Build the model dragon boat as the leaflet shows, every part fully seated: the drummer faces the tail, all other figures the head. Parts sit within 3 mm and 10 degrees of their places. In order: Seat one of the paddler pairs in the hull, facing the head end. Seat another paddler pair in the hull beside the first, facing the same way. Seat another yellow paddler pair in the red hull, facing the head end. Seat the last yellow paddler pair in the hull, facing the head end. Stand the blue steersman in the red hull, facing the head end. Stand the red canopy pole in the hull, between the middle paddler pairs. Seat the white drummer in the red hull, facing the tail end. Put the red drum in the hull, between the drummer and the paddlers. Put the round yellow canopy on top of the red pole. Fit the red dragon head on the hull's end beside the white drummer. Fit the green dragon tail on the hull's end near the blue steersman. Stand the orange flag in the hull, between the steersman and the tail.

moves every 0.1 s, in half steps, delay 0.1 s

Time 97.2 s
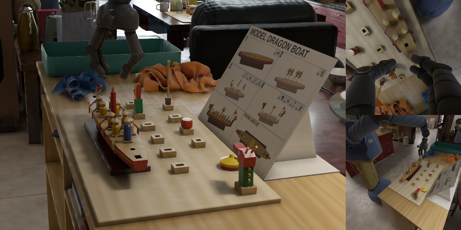C519 R467588601493600502403492523036t500470677i515529678m485528678e472472492

R607498471502462494500
R605498471500462494500
R603498472500460494500
R601506474499462496500
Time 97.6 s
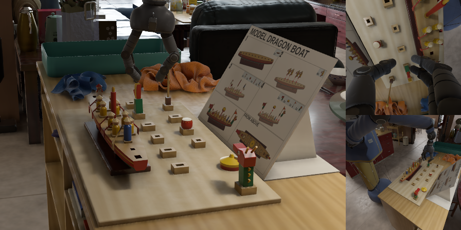C519 R491588595495600501400495495036t500470677i515529678m485528678e473471490

R588528474499468496500
R572552478499474496500
R545566486499482496500e518554511
R522568494499490496500
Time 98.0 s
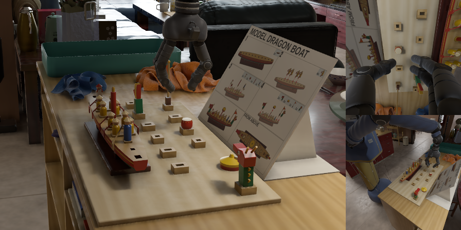C519 R510596590496600499404496473036t500470677i515529678m485528678e474477492

R507550498
R496526501
R494506500
hold
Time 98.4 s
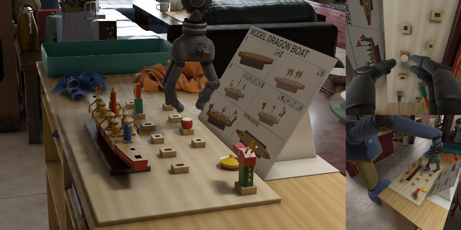C519 R512606589498600499405497470036t500470677i515529678m485528678e476482492

hold
hold
hold
R498506499t500502500i500499500m500499500
R497516497502498501500t500506498i500495499m500496499e512530495
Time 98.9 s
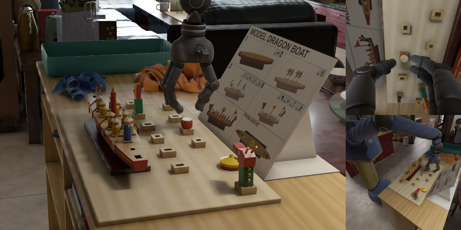C519 R512606590498600499405498470036t500470677i515529678m485528678e476482492

R497532497t500502500i500498500m500499500e519552491
R499544496t500506499i500495499m500495499
R499538498t500501500i500499500m500499500
R498520501t500506499i500495499m500495499
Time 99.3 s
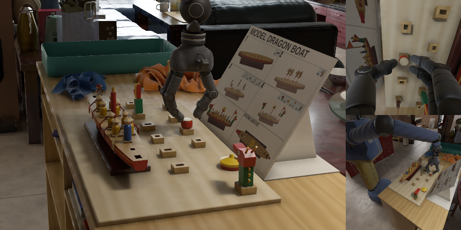C519 R512614589497600500405497469027t500475676i515525678m485525677e479490491

R496506501t500497501i500501501m500501501
hold
Rt500495501
Rt500498500
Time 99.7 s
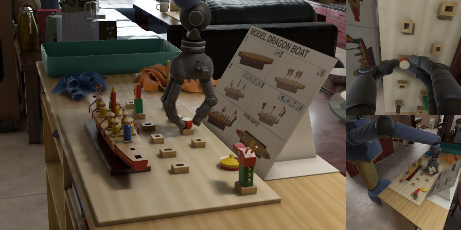C519 R512616589497600500405497469028t500474676i515524678m485525678e479491491

Ri500501500
hold
Rt500504500i500494500m500495500
Ri500494500
Rt500504501i500494500m500495500
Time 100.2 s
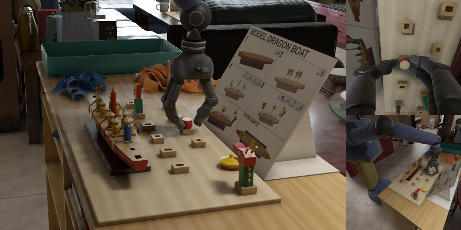C519 R512616589497600500405497469026t500475676i515523678m485523678e479491491

Rt500504501i500494500m500494500
Rt500502499i500497499m500497499
Rt500507496i500494497m500494497
Rt500512495i500491496m500491496
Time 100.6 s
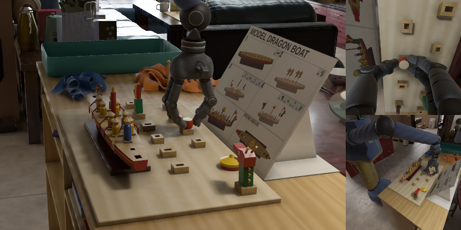C519 R512616589497600500405497469021t500476677i515519679m485520679e479491491

Rt500514495i500490496m500490496
R498492499
R498486499m500490497
R498468501
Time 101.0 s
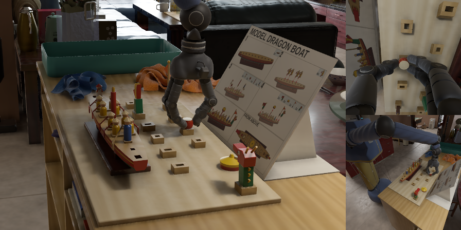C519 R512616589497600500405497469019t500478676i515519678m485520678e479491491

R496442501
R485418502
R468404504
R442414507
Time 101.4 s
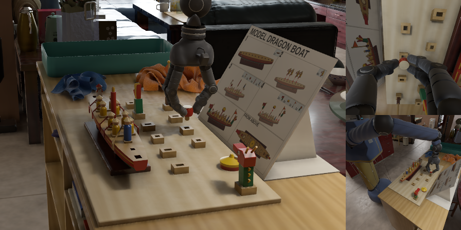C519 R510603589497600500405498469019t500478676i515519678m485520678e477482488

R414436510500500500500e489464493
R392462514500498500500e491474495
R380484515500498500500e494484500
R373494515
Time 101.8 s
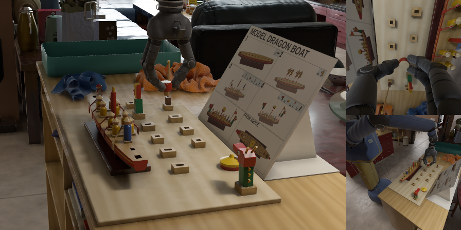C519 R491591591499600501405499468019t500478676i515519678m485520678e475475486

R373498515
R380500513499498502500
R395500513
R419510509
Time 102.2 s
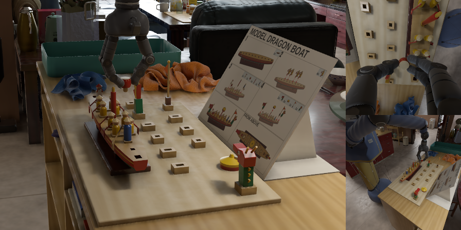C519 R466591594499600501405499468019t500478676i515519678m485520678e474474489

R446528506e502516517
R472536503
R489528503502500501500
R496518501
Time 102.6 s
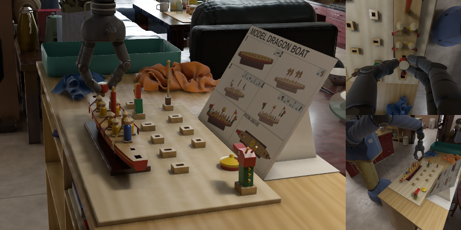C519 R456597595498600501405499468019t500478676i515519678m485520678e474477491

hold
hold
hold
hold
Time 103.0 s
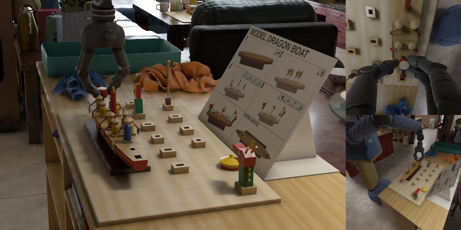C519 R456599595498600502405499468019t500478676i515519678m485520678e475478491

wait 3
R496500499
R499502498501498496500
R499506498
R498506499
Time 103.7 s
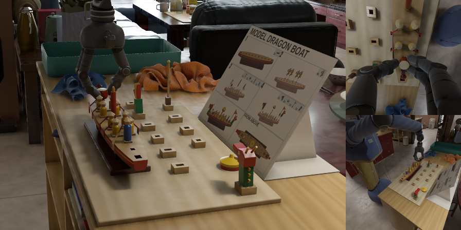C519 R456600595500600502406501467019t500478676i515519678m485520678e475478491

R498508501
R498508501
R496508501
R496508499499500498500
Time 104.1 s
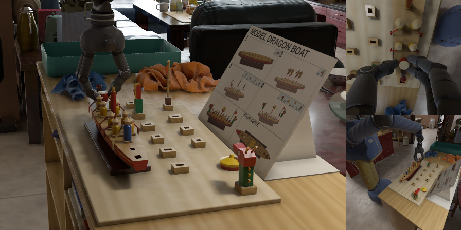C519 R456602595500600502406500467019t500478676i515519678m485520678e475479492

R498508499
R498508501
R498508501
R498508499
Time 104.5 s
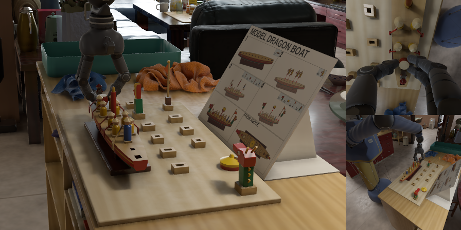C519 R456604595500600501406501467019t500478676i515519678m485520678e475481493

R498506499
R498498499
hold
hold
hold
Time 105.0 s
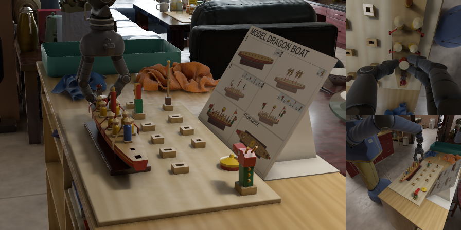C519 R456604595500600501406501467019t500478676i515518678m485520678e476481493

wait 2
R498496501t500510496i500493498m500492497
Rt500504499i500497499m500497499
Rt500499500i500501500m500501500
Rt500498500i500502500m500502500
R496496499t500497500i500503500m500503500
Rt500497500
